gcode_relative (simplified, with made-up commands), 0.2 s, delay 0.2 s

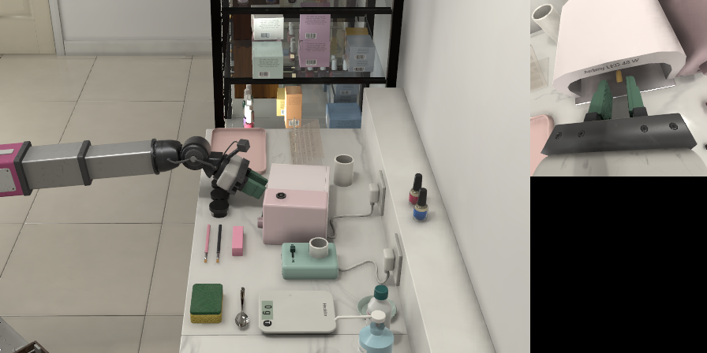R 661 664 54, 71 52 -48, 58 -81 -1, 24. Camera 1889 -554 1145, -60 61 -52, 71 70 0

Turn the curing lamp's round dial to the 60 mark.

G91 G1 X-4.2 Y-19.1 Z5.0 A7.9 B10.1 C-11.5 S36.3
